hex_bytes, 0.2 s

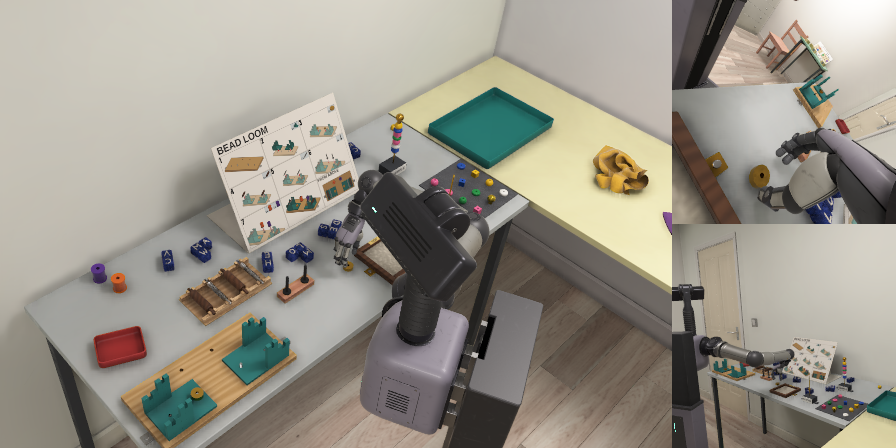R 122 1364 1337, 0 100 0, -57 0 -82, 40, tips 12 13 105, 20 66 105, 5 66 105, -8 34 55. Base. Camera 2210, 4 68 73, 100 -7 0

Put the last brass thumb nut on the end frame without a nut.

8027FF83880080080084380681B8007FA7F2800800800800800800800800800800
